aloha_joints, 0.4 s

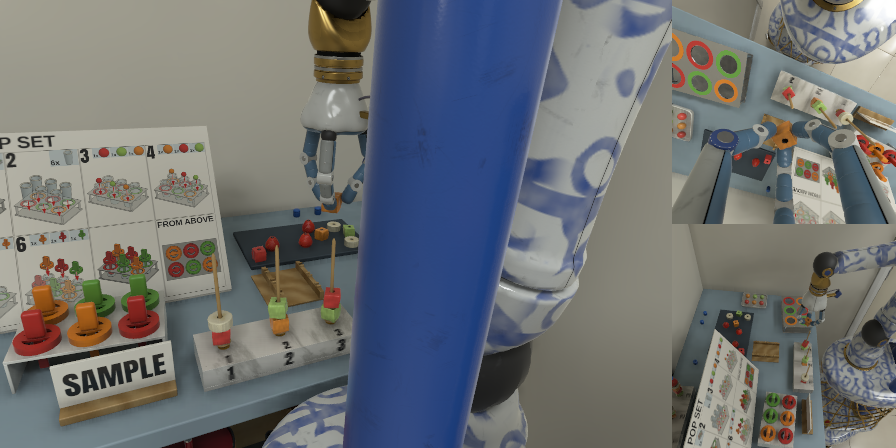R joints -20 -14 -16 118 -5 75 -76, 340 -5 233, 1 -2 -100, 15 99 -2, 23, tips 0 -18 146, 16 9 146, -18 11 147. Torso joints 474. Base. Camera -178 248 438, 82 -41 -40, -43 -90 5
[-0.346, -0.251, -0.284, 2.064, -0.094, 1.309, -1.327, 0.16, 0.000, -0.018, 0.146, 0.016, 0.009, 0.146, -0.018, 0.011, 0.147, 0.474, 0.000, 0.000, 0.000]

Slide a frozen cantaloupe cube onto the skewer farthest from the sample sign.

[-0.372, -0.288, -0.286, 2.107, -0.091, 1.312, -1.292, 0.05, 0.000, -0.015, 0.145, 0.015, 0.009, 0.146, -0.014, 0.007, 0.145, 0.474, 0.000, 0.000, 0.000]
